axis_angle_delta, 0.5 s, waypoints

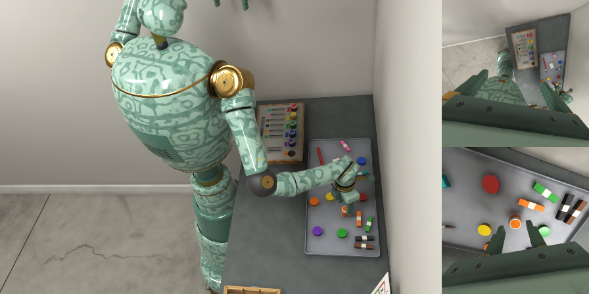R 68 -569 63, 0 1 -100, -61 -79 0, 44. L 345 -48 637, 0 0 -100, 0 -100 0, 110. Base. Camera -741 -918 1390, 48 51 -72, 53 -82 -23

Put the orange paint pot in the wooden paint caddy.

right position: 0.2 -0.1 -3.1; rotation: -0.63 -0.12 -0.77 0.1
left position: 0.0 0.0 0.0
